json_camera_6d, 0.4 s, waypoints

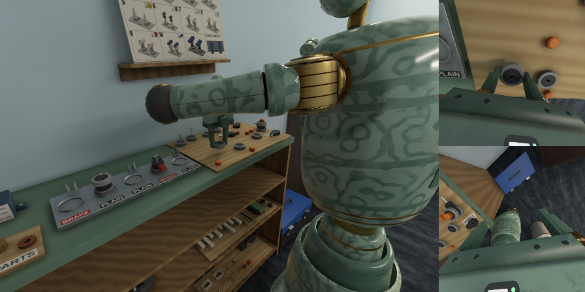R 430 -264 1063, 3 92 40, 94 -16 31, 110. L -2 -11 822, 2 92 40, 84 -23 48, 48. Base. Camera 371, -2 -92 -40
{"right": {"position": [0.430, -0.264, 1.063], "rotation": [-0.343, -0.364, 0.866, 0.939, -0.158, 0.305], "gripper": 0.110}, "left": {"position": [-0.002, -0.011, 0.822], "rotation": [-0.535, -0.324, 0.780, 0.844, -0.230, 0.484], "gripper": 0.048}, "base": [0.000, 0.000, 0.000]}

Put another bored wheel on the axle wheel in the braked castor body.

{"right": {"position": [0.430, -0.264, 1.062], "rotation": [-0.343, -0.364, 0.866, 0.939, -0.158, 0.305], "gripper": 0.110}, "left": {"position": [-0.118, -0.025, 0.732], "rotation": [-0.536, -0.321, 0.781, 0.844, -0.230, 0.485], "gripper": 0.038}, "base": [0.000, 0.000, 0.000]}
